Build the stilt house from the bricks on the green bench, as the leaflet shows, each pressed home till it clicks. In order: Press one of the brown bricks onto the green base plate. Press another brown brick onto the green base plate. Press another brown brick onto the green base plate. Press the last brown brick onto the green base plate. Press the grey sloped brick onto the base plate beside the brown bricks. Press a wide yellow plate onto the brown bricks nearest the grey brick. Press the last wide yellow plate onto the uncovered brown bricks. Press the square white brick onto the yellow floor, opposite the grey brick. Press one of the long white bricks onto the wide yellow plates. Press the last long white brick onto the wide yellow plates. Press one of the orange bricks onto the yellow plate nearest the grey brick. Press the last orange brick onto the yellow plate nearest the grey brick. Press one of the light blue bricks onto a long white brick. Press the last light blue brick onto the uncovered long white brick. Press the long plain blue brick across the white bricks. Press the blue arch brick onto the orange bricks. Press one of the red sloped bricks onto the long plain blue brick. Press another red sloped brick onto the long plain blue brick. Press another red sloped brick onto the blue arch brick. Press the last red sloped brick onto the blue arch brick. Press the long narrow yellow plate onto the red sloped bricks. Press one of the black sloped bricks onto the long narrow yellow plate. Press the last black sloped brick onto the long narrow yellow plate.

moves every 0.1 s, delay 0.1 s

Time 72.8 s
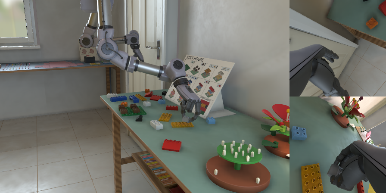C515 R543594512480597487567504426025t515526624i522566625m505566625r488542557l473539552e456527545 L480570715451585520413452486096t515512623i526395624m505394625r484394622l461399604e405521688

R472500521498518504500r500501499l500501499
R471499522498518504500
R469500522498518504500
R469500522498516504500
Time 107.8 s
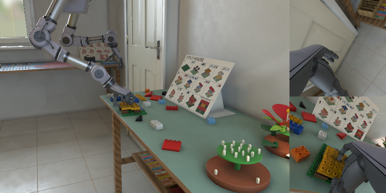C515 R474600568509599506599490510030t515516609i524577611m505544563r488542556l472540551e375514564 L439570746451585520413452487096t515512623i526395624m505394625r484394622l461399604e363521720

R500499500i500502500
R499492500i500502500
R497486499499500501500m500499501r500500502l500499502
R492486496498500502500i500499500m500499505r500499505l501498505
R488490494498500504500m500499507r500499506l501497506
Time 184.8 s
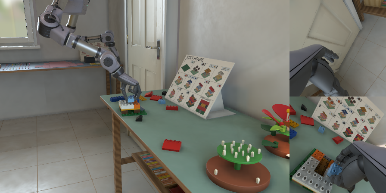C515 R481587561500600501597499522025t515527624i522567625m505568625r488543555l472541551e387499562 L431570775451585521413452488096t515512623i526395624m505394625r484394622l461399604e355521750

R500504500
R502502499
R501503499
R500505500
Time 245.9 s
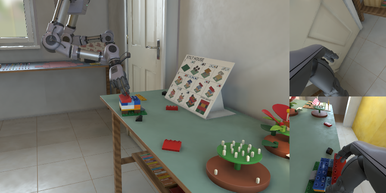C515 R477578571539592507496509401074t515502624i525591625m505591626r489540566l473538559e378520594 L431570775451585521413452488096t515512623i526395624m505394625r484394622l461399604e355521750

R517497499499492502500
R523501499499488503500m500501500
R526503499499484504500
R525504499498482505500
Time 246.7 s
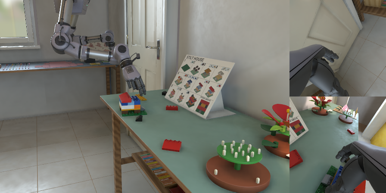C515 R495580571523596517539507408076t515501624i525592625m505592625r489540566l473538559e393521590 L431570775451585521413452488096t515512623i526395624m505394625r484394622l461399604e355521750

R521505499496482503500
R520505500496481503500
R520505500496481503500
R520505500496482503500
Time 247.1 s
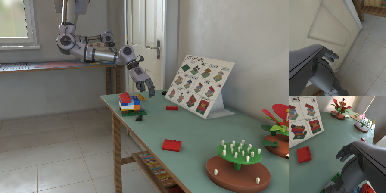C515 R504582570513598516562505422076t515501624i525592625m505592625r489540566l473538559e401522589 L431570775451585521413452488096t515512623i526395624m505394625r484394622l461399604e355521750

R520505501496481503500
R520505501496481502500
R520505500495481502500
R520505501495482501500
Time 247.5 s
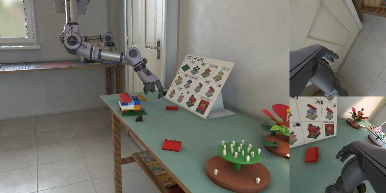C515 R512584570505599512581503441076t515501624i525592625m505592625r489540566l473538559e410522590 L431570775451585521413452488096t515512623i526395624m505394625r484394622l461399604e355521750

R521506501495481501500
R522506501495481501500
R524506501495481501500
R524506501495483500500
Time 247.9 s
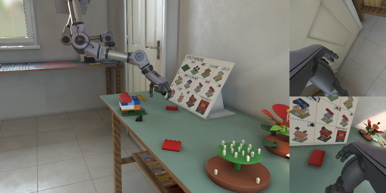C515 R521587570500600506594502466076t515501624i525592625m505592625r489540566l473538559e420521592 L431570775451585521413452488096t515512623i526395624m505394625r484394622l461399604e355521750

R524506500496484500500
R521506500496487500500
R518505500497490500500
R511503501498494499500
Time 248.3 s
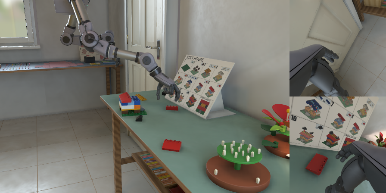C515 R531590570500600501599500485076t515501624i525592625m505592625r489540566l473538559e432518595 L431570775451585521413452488096t515512623i526395624m505394625r484394622l461399604e355521750

R504501500
R500501500500500500500
hold
hold
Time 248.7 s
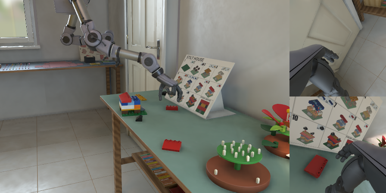C515 R532590570500600500599500487076t515501624i525592625m505592625r489540566l473538559e434518595 L431570775451585521413452488096t515512623i526395624m505394625r484394622l461399604e355521750

R502503504
R504507509500500501500
R508511515500500503500
R511514518500501504500
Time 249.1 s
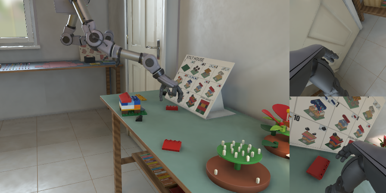C515 R533593573498600500599502487076t515501624i525592625m505592625r489540566l473538559e437517598 L431570775451585521413452488096t515512623i526395624m505394625r484394622l461399604e355521750

R510517517
R506518510500500502500
R502518504
R501516501
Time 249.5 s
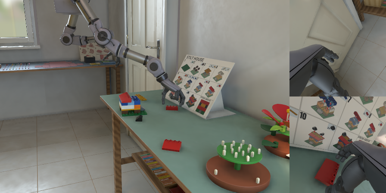C515 R536600578495600501599505486076t515501624i525592625m505592625r489540566l473538559e447514605 L431570775451585521413452488096t515512623i526395624m505394625r484394622l461399604e355521750

R500511500
hold
hold
R500500500
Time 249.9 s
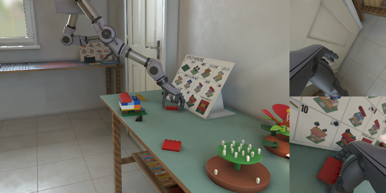C515 R536603578495600501599505486076t515501624i525592625m505592625r489540566l473538559e450512606 L431570775451585521413452488096t515512623i526395624m505394625r484394622l461399604e355521750

Rt500502500i500498500
Rt500505500i500495500m500496500
R501500500t500506500i499494500m500495500
Rt500506500i499494500m500495500
R501500500t500505500i499494500m500495500
Rt500505500i499495500m500495500
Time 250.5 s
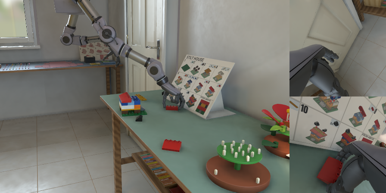C515 R537603578495600501599505486063t515508624i524585625m505587625r489540566l473538559e451512606 L431570775451585521413452488096t515512623i526395624m505394625r484394622l461399604e355521750

Rt499500500i500499500m500495500
Rt500502500i500499500m500499500
Rt501519499i499491500m500493499r500500498l500500499
Rt502534495i499484499m500486497r500500497l500500497
R500494499t503542490i498479497m500481495
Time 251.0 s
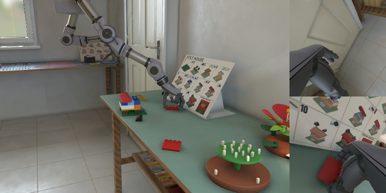C515 R537603578495600501599505486059t515510624i524583625m505584626r489540565l473538558e451512606 L431570775451585521413452488096t515512623i526395624m505394625r484394622l461399604e355521750

R500486499m500480495r500500497l500500498
R497480499500503500500t505541489i498477496m500479494r500500497l500500498
R493477498500507500500l500500498
R486477496500511500500r500500497l500500498
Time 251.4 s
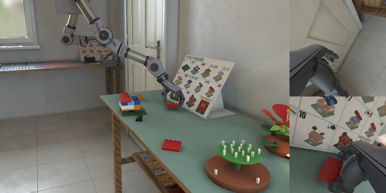C515 R536597577495600501598505483057t514511625i524583625m505584625r489540561l473538555e442517603 L431570775451585521413452488096t515512623i526395624m505394625r484394622l461399604e355521750

R481480493501513500500
R477484491501516500500m500479495r500501497l500501498
R476487490500518500500
R475488491500519500500
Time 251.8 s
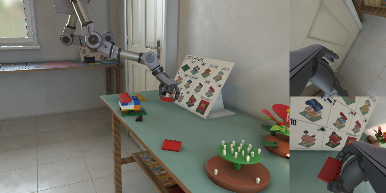C515 R528588575496600502593505463057t514511625i524583625m505584625r488541558l473538553e428521599 L431570775451585520413452488096t515512623i526395624m505394625r484394622l461399604e355521750

R476490492500518500500r500501498l500501499
R477492492500518501500
R477493491500519501500
R477493491500519500500
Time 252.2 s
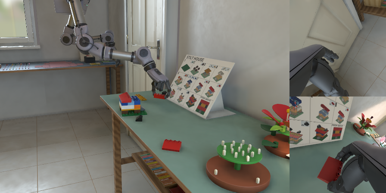C515 R517584571496600503580505440057t515511625i524583625m505584625r488542556l472540552e419523597 L431570775451585521413452488096t515512623i526395624m505394625r484394622l461399604e355521750

R477493491500519500500
R477493491500518501500
R477493491500518501500
R476493491500518500500
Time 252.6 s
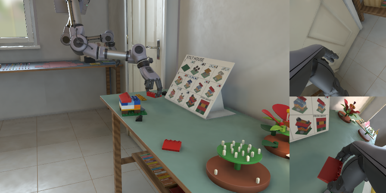C515 R507581568497600504560505420057t515511625i524583625m505584625r488542556l472540552e412523595 L431570775451585521413452488096t515512623i526395624m505394625r484394622l461399604e355521750

R475493492500519500500
R473493491501518501500
R472493490501518501500
R474494489500515501500
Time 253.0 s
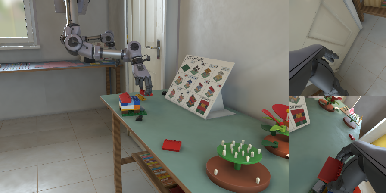C515 R496578564499600506536506407057t515511625i524583625m505584625r488542556l472540552e405522591 L431570775451585521413452488096t515512623i526395624m505394625r484394622l461399604e355521750

R476495491500512501500
R482500493500508500500
R489506496500504500500
R495506499
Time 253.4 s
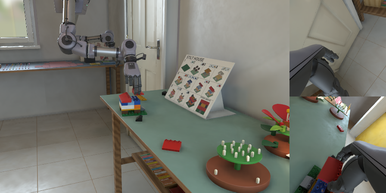C515 R487577561500600506521506402057t515511625i524583625m505584625r488542556l472540552e400521588 L431570775451585520413452488096t515512623i526395624m505394625r484394622l461399604e355521750

R498503500500501501500
hold
hold
R500505501
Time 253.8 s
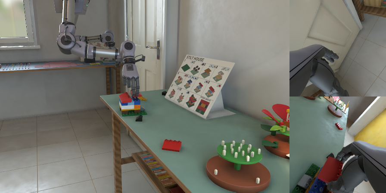C515 R486578561499600506519506402057t515511625i524583625m505584625r488542556l472540552e400521588 L431570775451585521413452488096t515512623i526395624m505394625r484394622l461399604e355521750

R499511502500501499500t506541489r500501500l500501499
R499512502
R499510500
R499506499
